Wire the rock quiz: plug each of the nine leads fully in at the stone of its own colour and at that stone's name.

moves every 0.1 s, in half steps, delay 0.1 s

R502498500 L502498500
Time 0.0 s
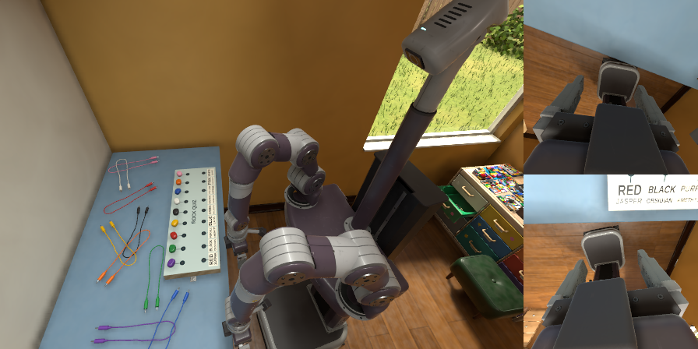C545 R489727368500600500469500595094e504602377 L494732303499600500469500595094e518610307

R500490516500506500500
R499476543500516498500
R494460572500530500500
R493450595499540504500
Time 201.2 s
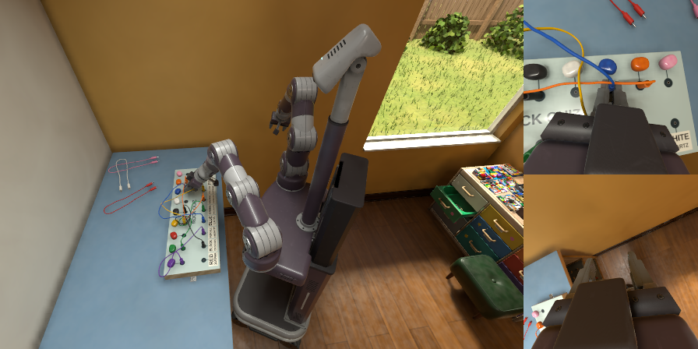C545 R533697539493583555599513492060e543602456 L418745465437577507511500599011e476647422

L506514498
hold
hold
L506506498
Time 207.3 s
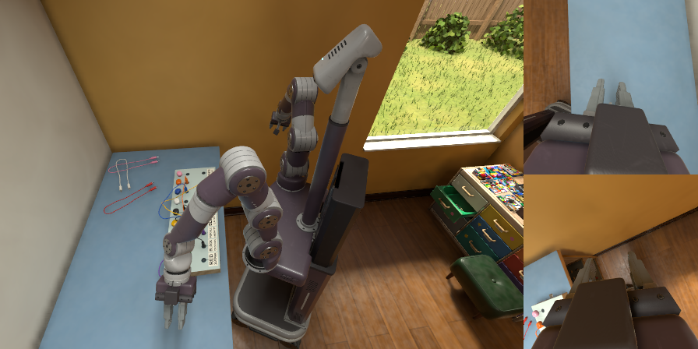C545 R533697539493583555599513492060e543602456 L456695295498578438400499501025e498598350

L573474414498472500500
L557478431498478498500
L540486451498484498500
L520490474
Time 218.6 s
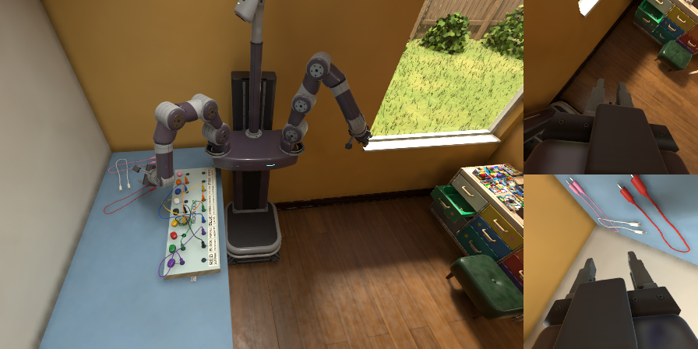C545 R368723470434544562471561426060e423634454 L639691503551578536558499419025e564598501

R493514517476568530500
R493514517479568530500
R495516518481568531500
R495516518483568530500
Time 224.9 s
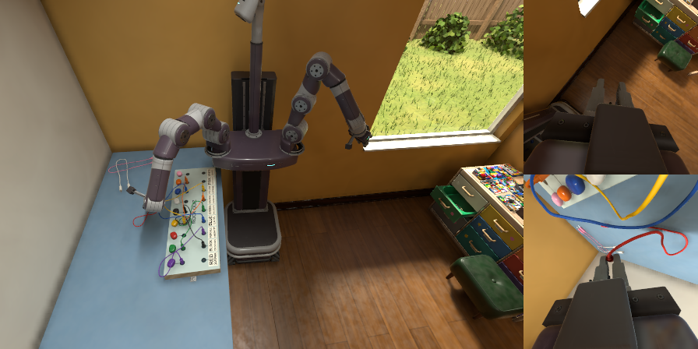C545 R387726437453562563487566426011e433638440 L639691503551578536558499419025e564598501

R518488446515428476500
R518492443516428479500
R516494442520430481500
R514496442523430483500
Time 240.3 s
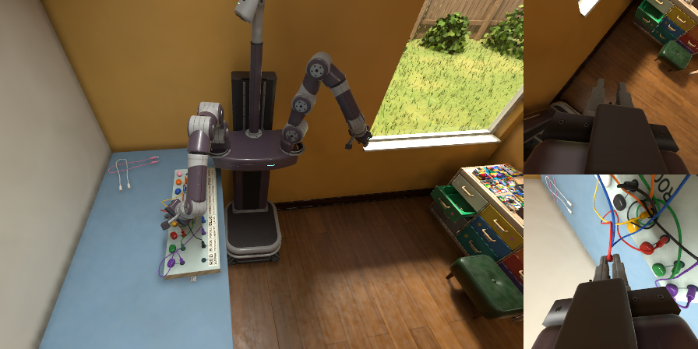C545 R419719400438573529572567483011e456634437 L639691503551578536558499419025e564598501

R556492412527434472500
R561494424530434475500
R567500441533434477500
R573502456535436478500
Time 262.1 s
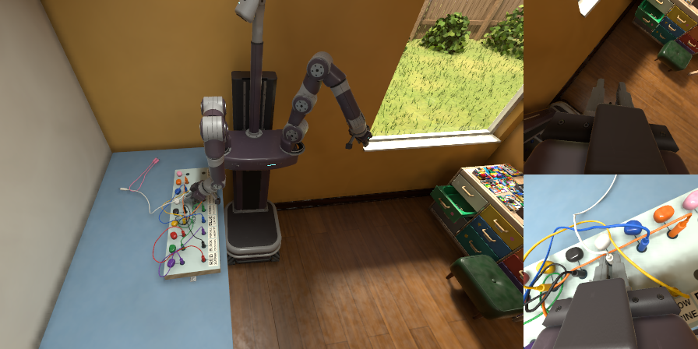C545 R422746449428569508511501599012e464637444 L640691503551578536558499419025e564598501

hold
R498508499
R498500499
R498498499
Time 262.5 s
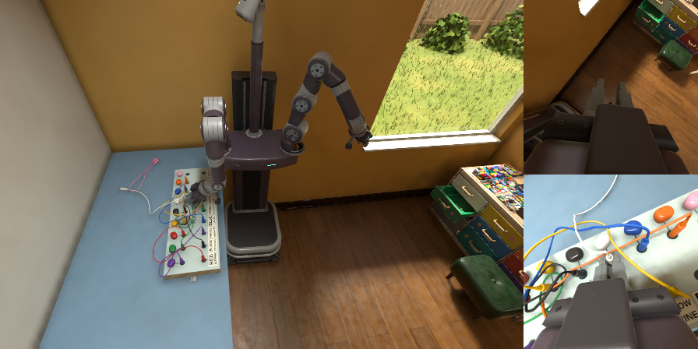C545 R422746449428569508511501599011e464637444 L639691503551578536558499419025e564598501

hold
hold
R500498500500500500513
hold
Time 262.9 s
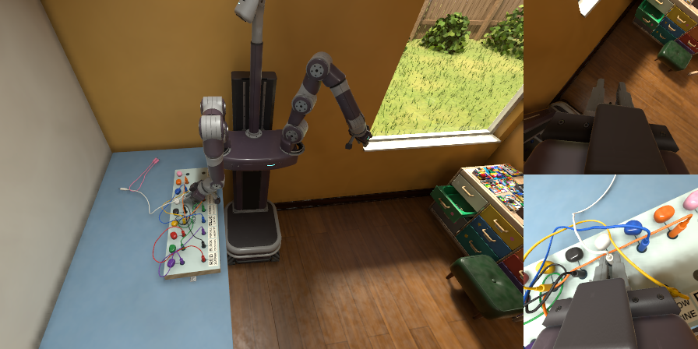C545 R422746449430571508511500599011e463636445 L639691503551578536558499419025e564598501

hold
hold
R507492499
R522478498
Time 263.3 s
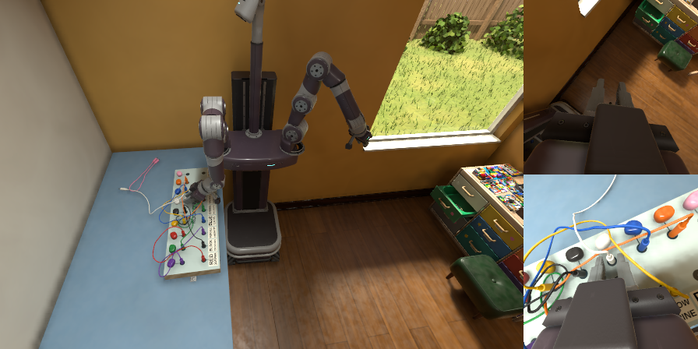C545 R422745449429570508511500599024e463636445 L639691503551578536558499419025e564598501

R531456497
R531438497
R526426498
R516422500
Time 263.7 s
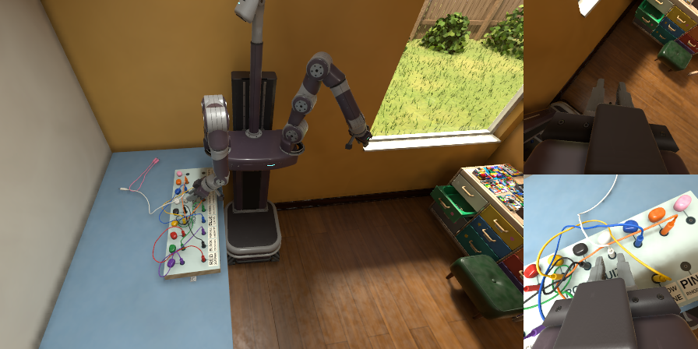C545 R428735448430571507511500599024e468624452 L639691503551578536558499419025e564598501

R509430500
R504448500
R502468501
R500486500
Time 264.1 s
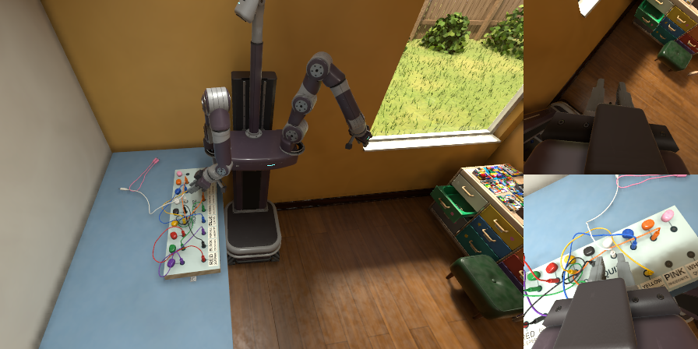C545 R431722448430571507511500599024e467614461 L639691503551578536558499419025e564598501

hold
hold
hold
hold
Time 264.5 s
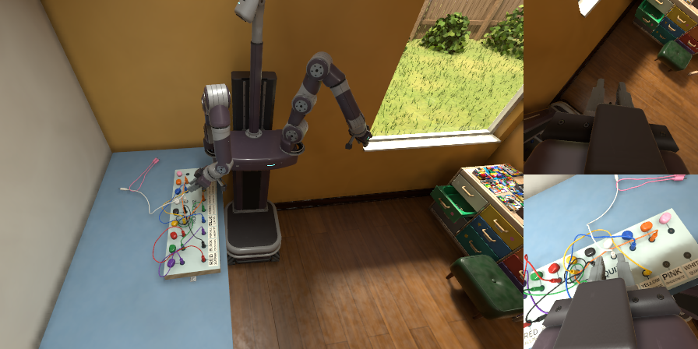C545 R431721448430570508511500599024e467614461 L639691503551578536558499419025e564598501

hold
hold
R499498502
hold
R499500502
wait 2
B504503495
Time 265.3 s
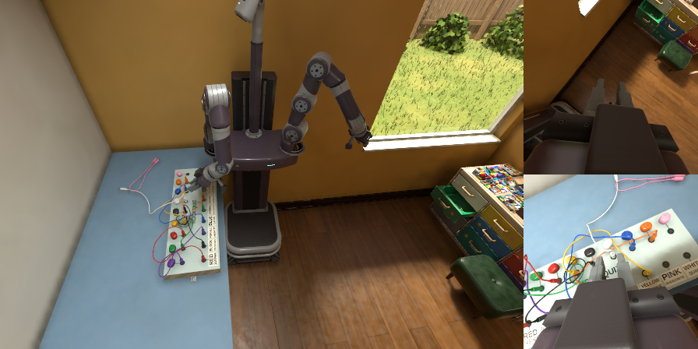C545 R431721448430570508511500599024e467614461 L639691503551578536558499419025e564598501

B512508486
B522514475
B531520464
B539525455
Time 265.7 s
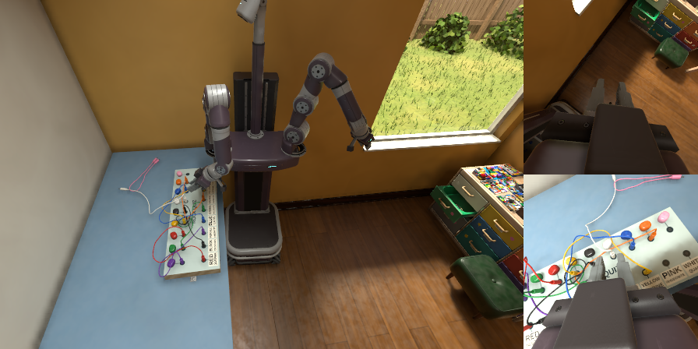C545 R431721447430571511516500599024e470614455 L642691491553578533554498416025e569598490

B546528447
B552531441
B556534436
B559535433
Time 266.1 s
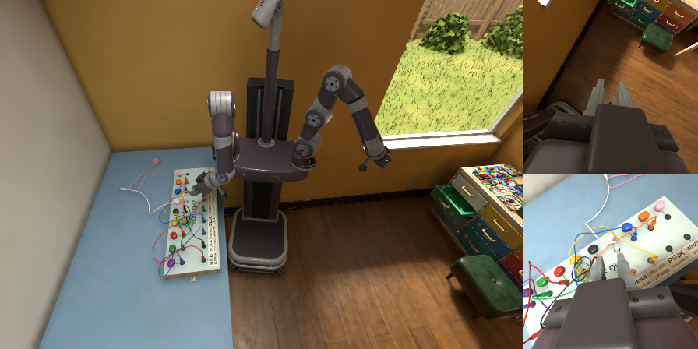C545 R435721439433571522532500595024e474614442 L651691450558578524540499408025e577598459

B560536431
B560535431
B558535433
R496500502 B554533438
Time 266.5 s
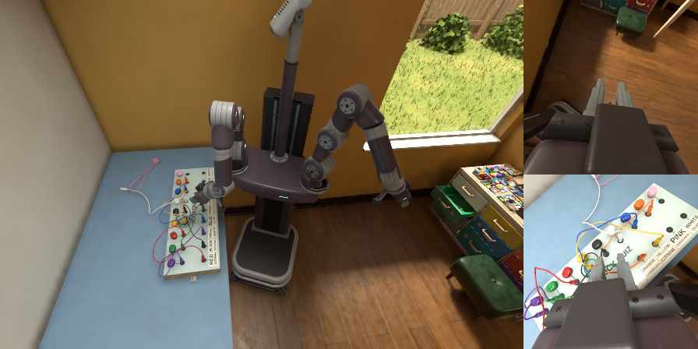C545 R437721431438570534548500588024e476614429 L652691404561578514523499403025e581598430

B549530443
B543526450
B536522459
B527517468
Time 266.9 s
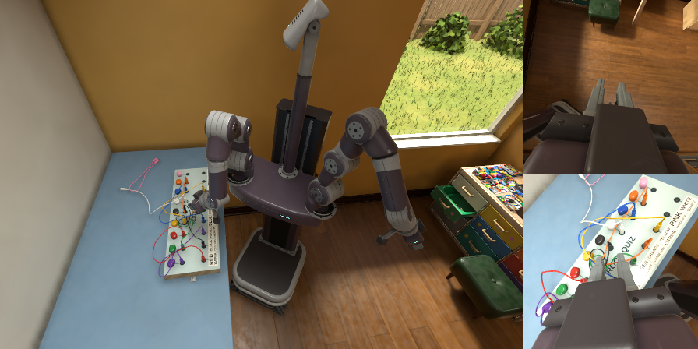C545 R438721422445570545563500578024e475614413 L643691356562578503505499400025e578598393

B518512478
B509506489
hold
hold
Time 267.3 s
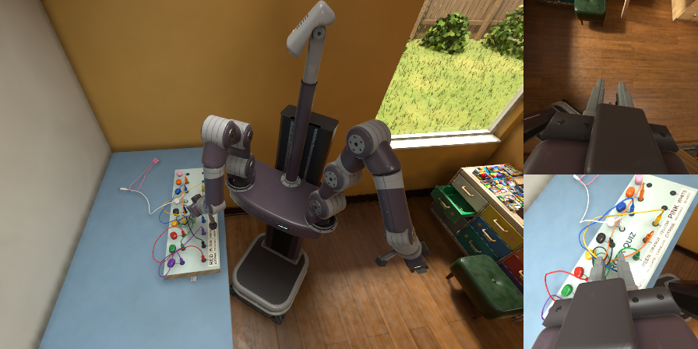C545 R437721420448570548567500574024e475614409 L639691342563578499500499400025e577598386

hold
hold
R475498511509486491500
R449496526518472480500
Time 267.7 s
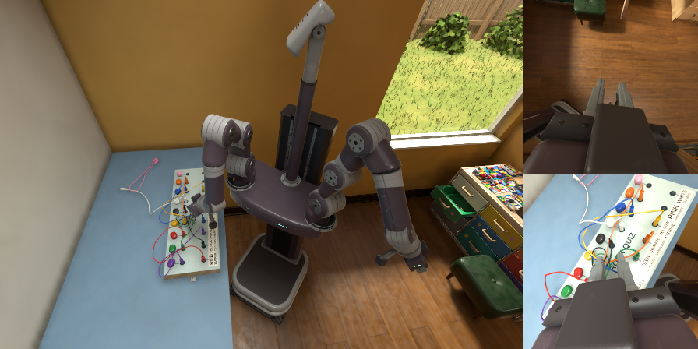C545 R437721420447571548566499575024e474614410 L639691343563578499500499400025e577598386

R422494541526462469500
R407494547530458462500
R399494552530458462500
R399494552528458464503
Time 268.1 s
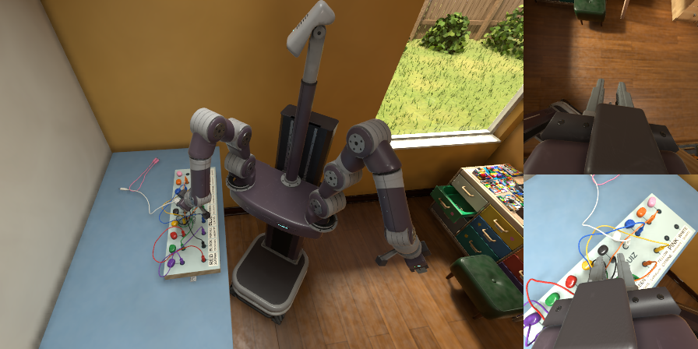C545 R420720429452574547541471587024e461612418 L639691343562578499500499400025e577598386

R399502550526456465500
R399514550526452463510
R401522550526446463500
R403526550526440465508
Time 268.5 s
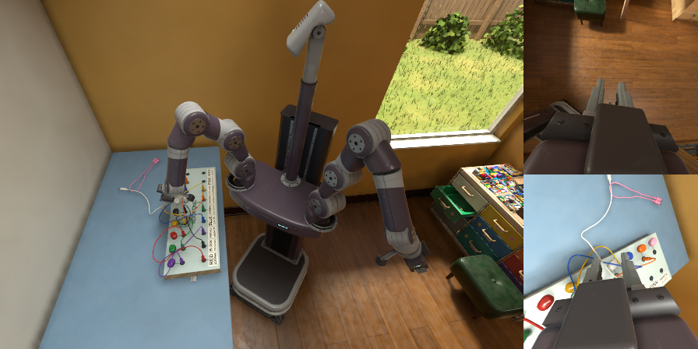C545 R402722438457577547507451587037e450613423 L639691343562578499500499400025e577598386

R411526547527434471500
R416524542525432475508
R422518539525432477500
R426516537526430481507
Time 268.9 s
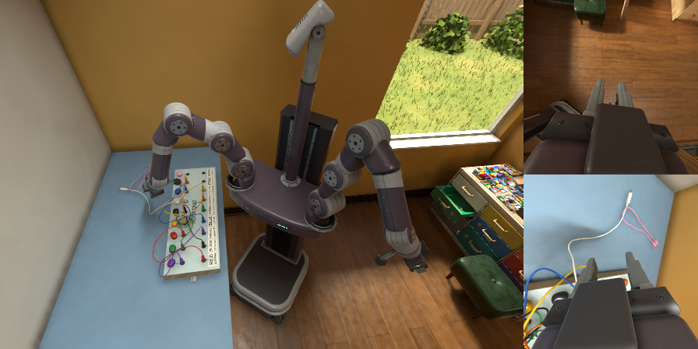C545 R381728449455579541453440564053e436620433 L639691343562578499500499400025e577598386

R430514535526430485500
R434512534529430487500
R436508534531430488500
R435508532533430490500
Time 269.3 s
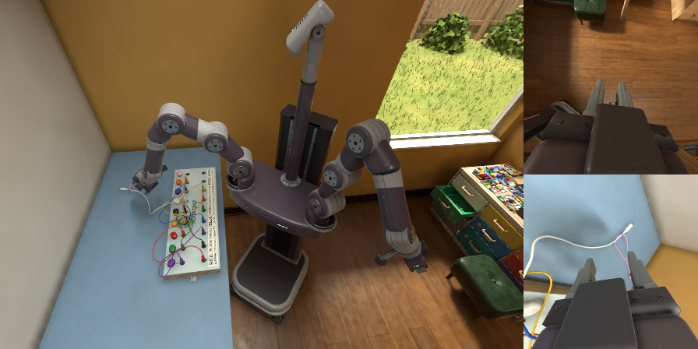C545 R366731456446578531423439520060e429626441 L639691343563578499500499400025e577598386

R437508532535432492500
R439508531536432494500
R441506529538434496500
R443506529540434497500
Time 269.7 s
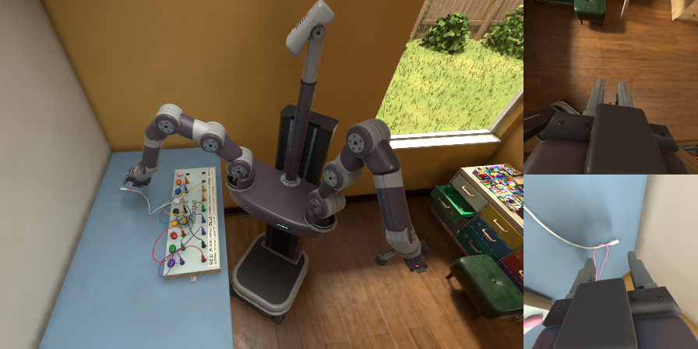C545 R353734463438575522422446467060e425632449 L639691343563578499500499400025e577598386

R443504529542436499500
R445506529544438499500
R447506526546438499500
R450508524548440500500
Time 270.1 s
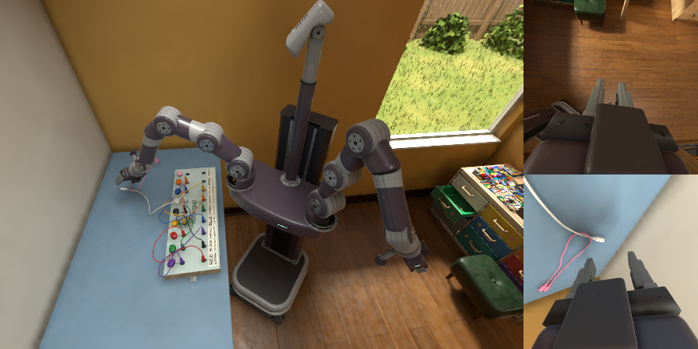C545 R341735469431571515447466422060e421639455 L639691343563578499500499400025e577598386

R460510521545446503500
R470510516539456505500
R481508510529470507500
R489508505519482508500
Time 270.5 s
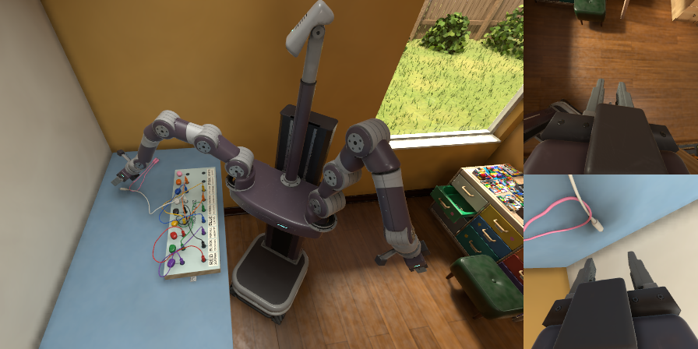C545 R333738473426566511479492403060e418645458 L639691343563578499500499400025e577598386

R492508503511490511500e510532503 Le500500500
R498512502507492511500e532550498 Le502500500
R502510500505496511500e540552495 Le502500500
R506510499503498508500e532544494 Le500500500
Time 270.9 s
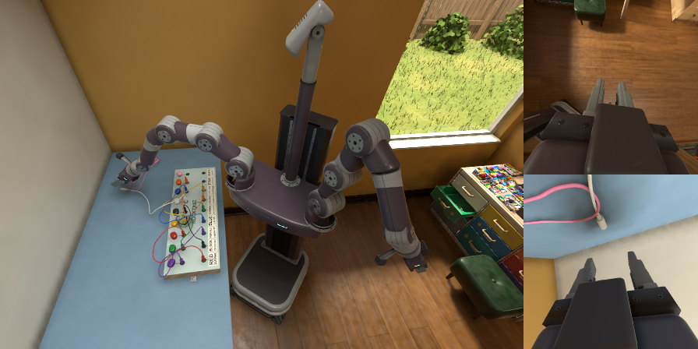C545 R332740474421560510487499401060e422654458 L639691343563578499500499400025e577598386

R504508500502500504500e516524496
Re506510499
hold
hold
